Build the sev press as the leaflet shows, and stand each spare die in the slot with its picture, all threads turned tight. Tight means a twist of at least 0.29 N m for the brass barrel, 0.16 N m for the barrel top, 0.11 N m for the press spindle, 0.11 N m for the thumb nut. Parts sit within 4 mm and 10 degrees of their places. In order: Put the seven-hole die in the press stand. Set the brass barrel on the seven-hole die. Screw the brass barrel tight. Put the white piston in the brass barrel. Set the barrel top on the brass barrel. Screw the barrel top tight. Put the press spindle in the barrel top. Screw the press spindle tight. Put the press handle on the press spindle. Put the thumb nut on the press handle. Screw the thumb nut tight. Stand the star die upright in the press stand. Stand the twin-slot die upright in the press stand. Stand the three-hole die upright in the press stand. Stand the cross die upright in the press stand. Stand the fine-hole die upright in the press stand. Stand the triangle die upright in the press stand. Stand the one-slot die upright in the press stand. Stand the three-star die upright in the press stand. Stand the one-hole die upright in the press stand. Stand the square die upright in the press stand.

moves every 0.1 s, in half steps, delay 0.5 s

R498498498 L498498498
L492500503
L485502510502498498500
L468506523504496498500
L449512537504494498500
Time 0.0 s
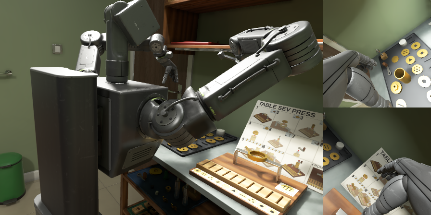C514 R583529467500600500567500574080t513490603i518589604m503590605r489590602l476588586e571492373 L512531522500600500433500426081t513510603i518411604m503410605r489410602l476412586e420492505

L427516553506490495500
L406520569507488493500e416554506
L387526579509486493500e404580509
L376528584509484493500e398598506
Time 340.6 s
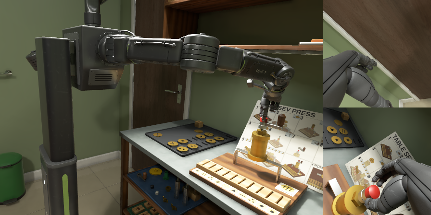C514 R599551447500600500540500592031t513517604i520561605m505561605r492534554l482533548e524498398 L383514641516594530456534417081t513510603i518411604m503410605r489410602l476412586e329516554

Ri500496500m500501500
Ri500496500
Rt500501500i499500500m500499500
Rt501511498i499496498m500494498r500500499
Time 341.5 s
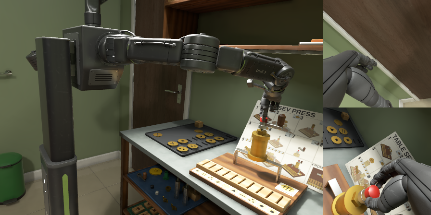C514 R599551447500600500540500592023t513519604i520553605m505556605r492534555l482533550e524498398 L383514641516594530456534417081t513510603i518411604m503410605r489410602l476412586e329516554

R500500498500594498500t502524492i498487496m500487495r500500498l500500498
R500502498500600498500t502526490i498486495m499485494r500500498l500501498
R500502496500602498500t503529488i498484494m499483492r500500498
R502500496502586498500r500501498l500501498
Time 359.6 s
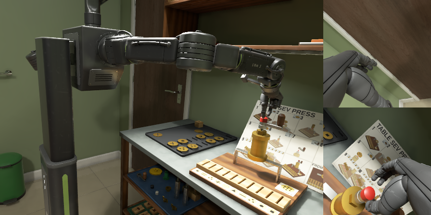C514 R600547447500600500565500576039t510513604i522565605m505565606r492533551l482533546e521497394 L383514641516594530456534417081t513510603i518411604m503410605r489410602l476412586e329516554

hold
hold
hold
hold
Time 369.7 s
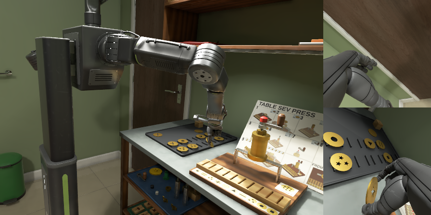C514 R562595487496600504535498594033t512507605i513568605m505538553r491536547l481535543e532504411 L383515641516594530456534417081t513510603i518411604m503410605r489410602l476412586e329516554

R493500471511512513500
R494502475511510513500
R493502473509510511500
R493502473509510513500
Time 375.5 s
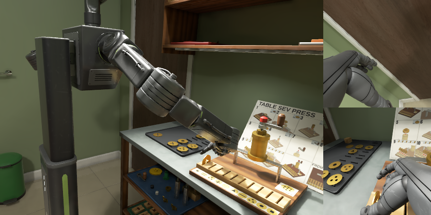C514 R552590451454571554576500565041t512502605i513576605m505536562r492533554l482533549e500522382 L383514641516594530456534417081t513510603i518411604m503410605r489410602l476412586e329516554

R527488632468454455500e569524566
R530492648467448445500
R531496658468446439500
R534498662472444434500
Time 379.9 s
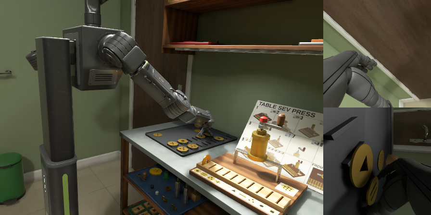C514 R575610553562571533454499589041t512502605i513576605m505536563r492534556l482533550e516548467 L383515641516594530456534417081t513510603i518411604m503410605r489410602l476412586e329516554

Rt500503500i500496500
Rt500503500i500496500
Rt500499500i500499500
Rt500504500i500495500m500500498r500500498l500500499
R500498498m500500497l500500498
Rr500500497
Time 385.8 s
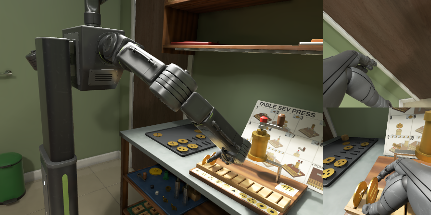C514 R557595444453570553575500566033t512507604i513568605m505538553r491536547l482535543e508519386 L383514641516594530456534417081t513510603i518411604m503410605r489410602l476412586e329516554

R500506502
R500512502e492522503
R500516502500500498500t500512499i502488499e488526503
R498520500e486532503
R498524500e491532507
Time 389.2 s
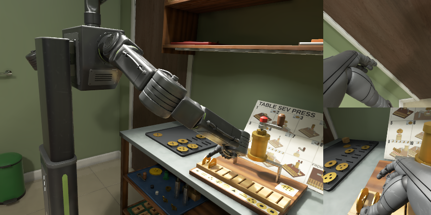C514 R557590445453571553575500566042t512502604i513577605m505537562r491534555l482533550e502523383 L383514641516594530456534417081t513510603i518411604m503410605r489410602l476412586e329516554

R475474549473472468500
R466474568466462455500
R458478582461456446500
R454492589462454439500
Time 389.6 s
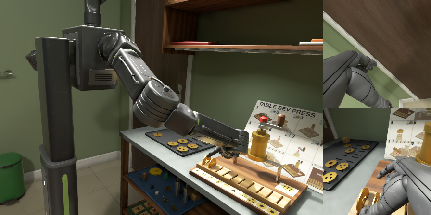C514 R557590445454572552574500567042t512502604i513577605m505537562r491534555l482533550e498530384 L383514641516594530456534417081t513510603i518411604m503410605r489410602l476412586e329516554

R450504587466454439500e571418525
R448516583472454438500e549468525
R446524584476452434500
R444530590479450428500
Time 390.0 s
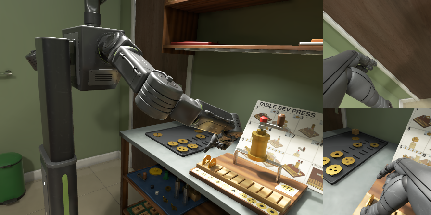C514 R553587453462587532562498578041t512502604i513577605m505537562r491534555l482533550e499524382 L383514641516594530456534417081t513510603i518411604m503410605r489410602l476412586e329516554

R447534594483448423500
R449534593488450421500
R449534591494450418500
R450534585499452424500
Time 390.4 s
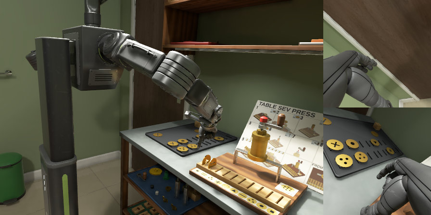C514 R546588466490599506538498592041t512502604i513577605m505537562r491534555l482533550e509511384 L383515641516594530457534417081t513510603i518411604m503410605r489410602l476412586e329516554

R453532575501456432500i500499500
R463526558503464445500
R474520541504474459500
R484512524503484474500
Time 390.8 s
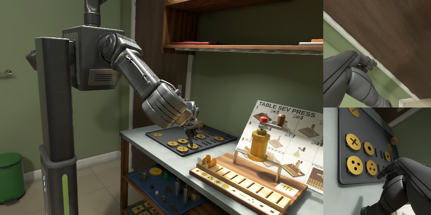C514 R538594481532595500509497600041t512502604i513577605m505537562r491534555l482533550e503532389 L383514641516594530456534417081t513510603i518411604m503410605r489410602l476412586e329516554

hold
R496502502
hold
hold
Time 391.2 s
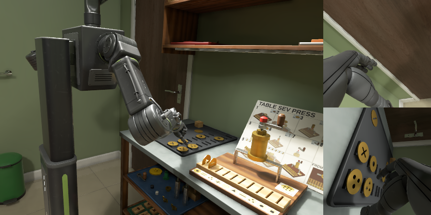C514 R532599494563576512484498599041t512502604i513576605m505537562r491534555l482533550e493548395 L383515641516594530457534417081t513510603i518411604m503410605r489410602l476412586e329516554

hold
hold
hold
R502500498
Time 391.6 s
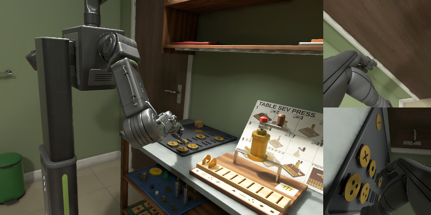C514 R530599497569571516479499598041t512502604i513576605m505537562r491534555l482533550e490551397 L383515641516594530456534417081t513510603i518411604m503410605r489410602l476412586e329516554

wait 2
R502508498
R502516498
R502530496
R502540496
R500544498
R500542498
R500532498
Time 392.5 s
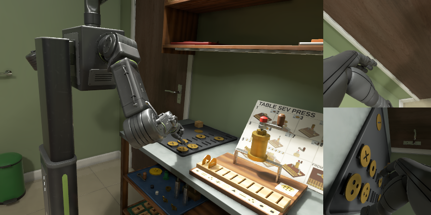C514 R530600496569571516479499598041t512502604i513576605m505537562r491534555l482533550e490551397 L383514641516594530456534417081t513510603i518411604m503410605r489410602l476412586e329516554

R502522498
hold
hold
hold
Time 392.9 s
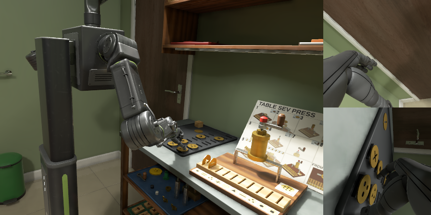C514 R531607496569571516479499598041t512502604i513576605m505537562r491534555l482533550e488553398 L383514641516594530456534417081t513510603i518411604m503410605r489410602l476412586e329516554

R500500500
hold
hold
hold
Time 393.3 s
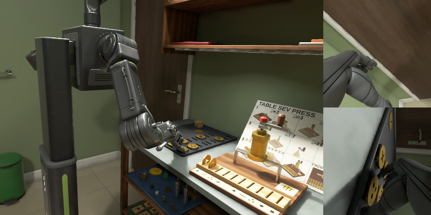C514 R531610496569571516479499598041t512502604i513576605m505537562r491534555l482533550e486555399 L383515641516594530456534417081t513510603i518411604m503410605r489410602l476412586e329516554

Rt500503500i499497500
Rt500505500i499495500
R498498498i500495500
Rt500504500i500495500
Rt500504500i500495500
R500500498t500502500i500497500
Rt501504500i501495500m500500498r500500498l500500498
Rt500506500i501494500m500500497
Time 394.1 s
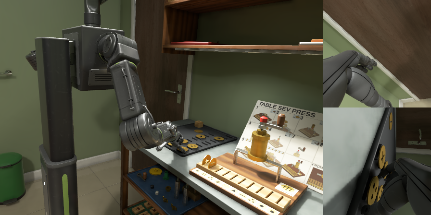C514 R531610496569571516479499598036t512506604i512572605m505537562r491534555l482533550e486555399 L383515641516594530456534417081t513510603i518411604m503410605r489410602l476412586e329516554

Rr500500497l500500498
Rm500500497l500500498
Rr500500498
Rm500500498r500501498l500501498
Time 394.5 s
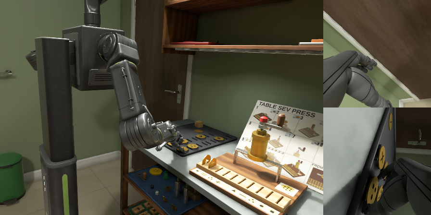C514 R530610496569571516479499598034t512507604i512570605m505537562r491534555l482533550e486555399 L383515641516594530456534417081t513510603i518411604m503410605r489410602l476412586e329516554

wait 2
R502498498t501510499i501490499m500500499r500501499
R502494498t501512499i501489499m500500498r500501498l500500498
R500484498t501513499i501488499m500500497
R500474500r500501498l500501498
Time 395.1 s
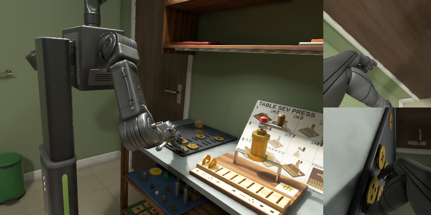C514 R530610496569571516479499598033t512507604i513570605m505537557r492535551l482534546e486555399 L383515641516594530456534417081t513510603i518411604m503410605r489410602l476412586e329516554

R500472498m500501498r500501498
R500474498
R500482498
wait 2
R500500500500498500500
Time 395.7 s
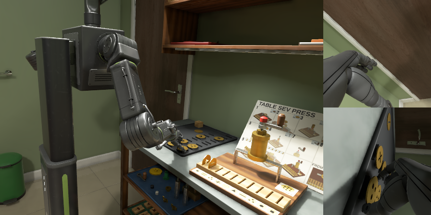C514 R530608496569571516479499598032t513508604i513569605m505537554r492536549l482534544e487554399 L383515641516594530456534417081t513510603i518411604m503410605r489410602l476412586e329516554

hold
hold
hold
Re492504501
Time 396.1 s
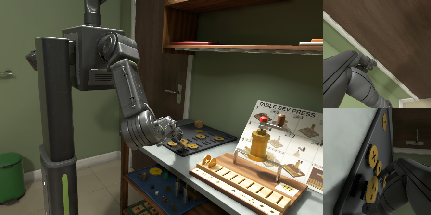C514 R530605496569571516479499598033t513508604i513569605m505538553r492536547l482535543e488553398 L383514641516594530456534417081t513510603i518411604m503410605r489410602l476412586e329516554

Re482510504
R502498498e472514505
R505496491498504504500e482508500
R510492483499508512500e497496494
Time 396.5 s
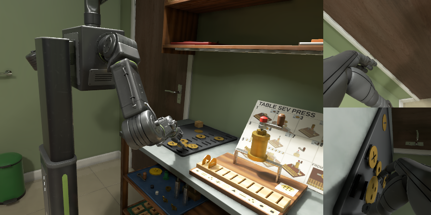C514 R530605496569571516478499598033t513508604i513569605m505538553r492536547l482535543e488553398 L383515641516594530456534417081t513510603i518411604m503410605r489410602l476412586e329516554

R523482466498516524500e522474482
R533474447497524536500e541454470
R547460427497534551500
R554450414498542560500
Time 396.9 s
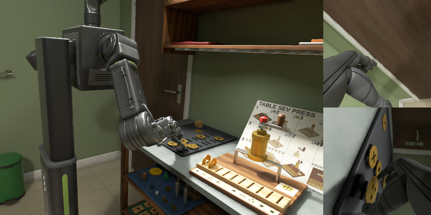C514 R530605496569571516478499598033t513508604i513569605m505538553r492536547l482535543e486554398 L383514641516594530456534417081t513510603i518411604m503410605r489410602l476412586e329516554

R559438406501544568500
R561432404505546572500
R561428402509548571500e572330459
R563426403513548571500e553336469
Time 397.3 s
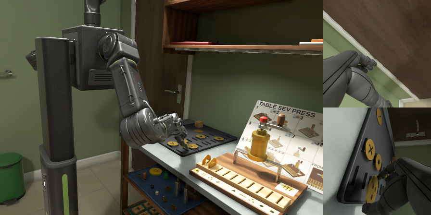C514 R534602490559580509488498599033t513508604i513569605m505538553r492536547l482535543e488551395 L383515641516594530456534417081t513510603i518411604m503410605r489410602l476412586e329516554

R563428407519548569500e509406473
R564434411524548566500e474480476
R559454408530548565500
R555480404536548563500
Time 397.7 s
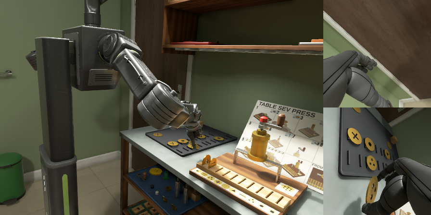C514 R542593474525597499514497599033t513508604i513569605m505538553r492536547l482535543e501532387 L383514641516594530456534417081t513510603i518411604m503410605r489410602l476412586e329516554

R551518407540546560500
R548552413542546556500
R539574426539542548500t502513499i500488499m500500499
R530578441532536539500
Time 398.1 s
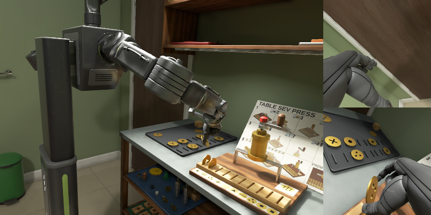C514 R552582459486599508542499591033t513508604i513569605m505538553r492536547l482535543e505514382 L383514641516594530456534417081t513510603i518411604m503410605r489410602l476412586e329516554

R518566460523524528500
R510550477514516517500
R505530489507508509500
hold
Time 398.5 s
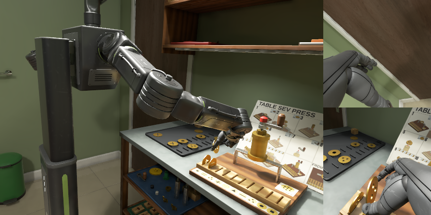C514 R559584445459584537565498576033t513508604i513569605m505538553r492536547l482535543e500523382 L383514641516594530456534417081t513510603i518411604m503410605r489410602l476412586e329516554

hold
hold
R498500498
Rt500513499
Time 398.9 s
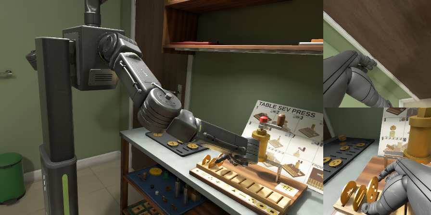C514 R563594439453570553575500566033t514508604i512569605m505538552r492536547l482535543e500535389 L383514641516594530456534417081t513510603i518411604m503410605r489410602l476412586e329516554

hold
hold
R498504500
R498508502
R498512502500500498500
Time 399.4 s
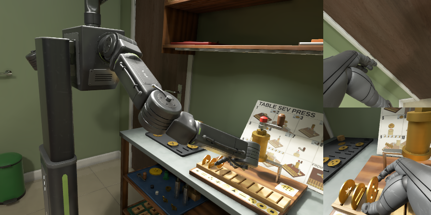C514 R563595438453570554576500565033t514508604i512569605m505538552r492536547l482535543e500537390 L383514641516594530456534417081t513510603i518411604m503410605r489410602l476412586e329516554

R498516502
R498522500t499512499i502488499
R498524500
R498522500
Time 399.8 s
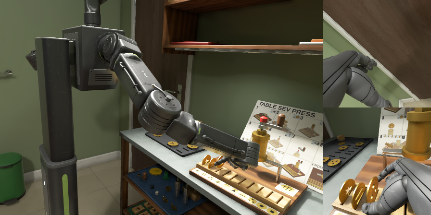C514 R563595438453570554576500565033t513508604i512569605m505538552r492536547l482535543e500537390 L383514641516594530456534417081t513510603i518411604m503410605r489410602l476412586e329516554

R498516500
hold
hold
hold
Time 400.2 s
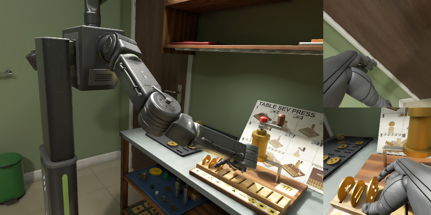C514 R562598439453570554576500565033t513508604i512569605m505538552r492536547l482535543e500538391 L383514641516594530456534417081t513510603i518411604m503410605r489410602l476412586e329516554

Rt502512499
hold
hold
hold
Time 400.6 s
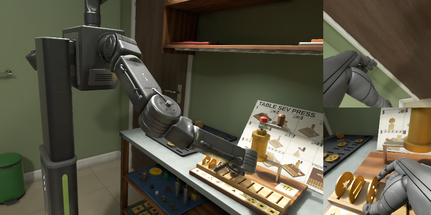C514 R562601439453570554576500565033t512508604i513569605m505538552r492536547l482535543e500540393 L383514641516594530456534417081t513510603i518411604m503410605r489410602l476412586e329516554

hold
hold
hold
Rt501507500i500492500
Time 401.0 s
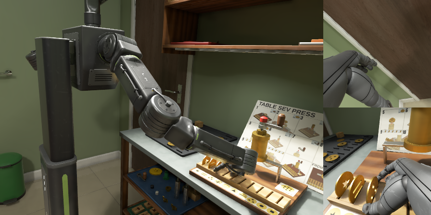C514 R562601439453570554576500565033t512508604i513569605m505538552r492536547l482535543e500540393 L383514641516594530456534417081t513510603i518411604m503410605r489410602l476412586e329516554

Rt500501500i500499500
Rt500499500i500501500
Rt500499500i500501500
R500490500t500498500i500502500
R500478500t500497500i500502500
R500458500t500495500i500505500m500499503r500499502l500499502e497468474
R500444498t500497500m500500505r500499503l500499503
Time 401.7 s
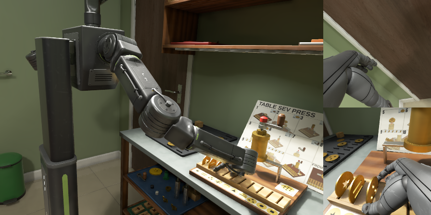C514 R562601439453570554576500565034t513507604i513570606m505538552r492536547l482535543e500540393 L383514641516594530456534417081t513510603i518411604m503410605r489410602l476412586e329516554

R498446498m500500505r500498505l501498504
R498456500m500500505r500500503l500500503
R498472502m500500504r500500503l500500502
Rm500499504r500500502
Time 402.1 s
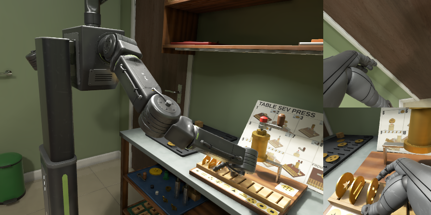C514 R562600439453570554576500565037t512505604i513572605m505538552r492536547l482535543e500540392 L383514641516594530456534417081t513510603i518411604m503410605r489410602l476412586e329516554

Rl500500501
Rr500500501
Rr500500501
Rr500499502l501499502
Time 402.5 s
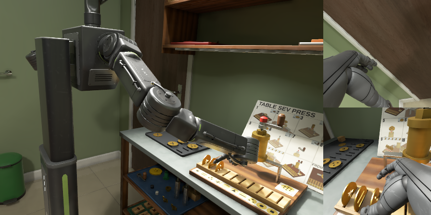C514 R562592439454570554576500565042t512502604i513576606m505537558r492535552l482533547e499534387 L383514641516594530456534417081t513510603i518411604m503410605r489410602l476412586e329516554

R496498504498498498500
R491498513493492495500l501500501
R481496532489484487500
R469494553482472476500
R455490577474462464500
R443488598468452455500l500499500e521446486
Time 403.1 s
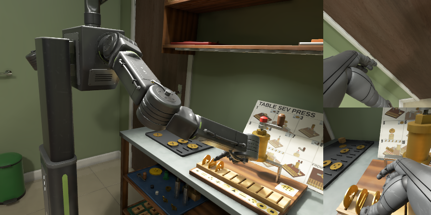C514 R562590439453570554576500565042t512502604i513576605m505536562r492535555l482533549e499533387 L383514641516594530456534417081t513510603i518411604m503410605r489410602l476412586e329516554

R432488611467444447500e535434493
R427490620468440441500e549436505
R423492620474438436500e548456515
R423492618480438434500e535496525
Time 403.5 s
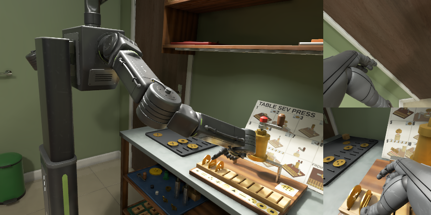C514 R560590443454576546570499571042t512502604i513576606m505536562r492534556l482533550e499531385 L383514641516594530456534417081t513510603i518411604m503410605r489410602l476412586e329516554

R421494616485438433500e515542529
R421494616491438431500
R423498616497440430500
R427506614505440429500
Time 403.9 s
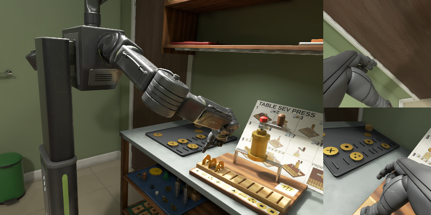C514 R550589459469593518546498589042t512502604i513576605m505536562r492534556l482533550e504521384 L383514641516594530457534417081t513510603i518411604m503410605r489410602l476412586e329516554

R430518607511440431500
R432534603515440430500
R436544591518444436500
R445550578521448444500
